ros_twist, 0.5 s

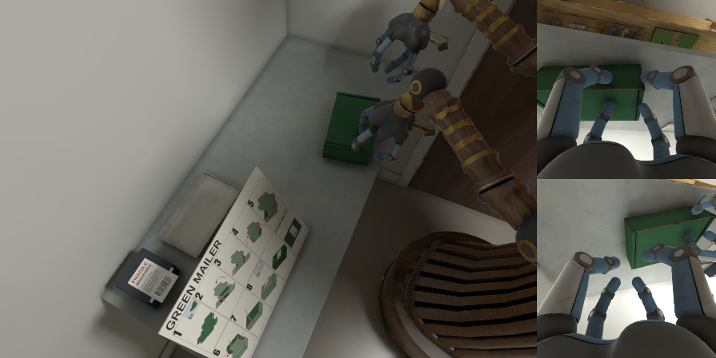R 673 -225 172, 26 36 -90, 42 80 44, 39, tips 0 -30 179, 50 0 179, 0 29 178, -30 0 178. L 575 -2 84, 29 10 -95, -87 44 -22, 72, tips 0 48 179, 47 0 179, 3 -43 178, -49 0 179. Base. Camera 387 660 972, 36 -36 -86, -79 -61 -7

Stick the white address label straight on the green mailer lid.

right_twist: {linear: {x: 0.002, y: 0.000, z: 0.000}, angular: {x: 0.01, y: -0.01, z: 0.00}}
right_gripper: {position: 0.033}
right_thumb: {thumb_x: 0.000, thumb_y: 0.000, thumb_z: 0.000}
right_index: {index_x: -0.038, index_y: 0.000, index_z: 0.001}
right_middle: {middle_x: 0.000, middle_y: 0.000, middle_z: 0.000}
right_ring: {ring_x: 0.000, ring_y: 0.000, ring_z: 0.000}
left_twist: {linear: {x: -0.006, y: 0.001, z: 0.091}, angular: {x: -0.01, y: 0.03, z: 0.00}}
left_gripper: {position: 0.073}
left_thumb: {thumb_x: 0.000, thumb_y: -0.004, thumb_z: 0.001}
left_index: {index_x: 0.000, index_y: 0.000, index_z: 0.000}
left_middle: {middle_x: -0.005, middle_y: -0.003, middle_z: 0.000}
left_ring: {ring_x: 0.002, ring_y: 0.000, ring_z: 0.000}
cmd_vel: {linear: {x: 0.000, y: 0.000}, angular: {z: 0.000}}
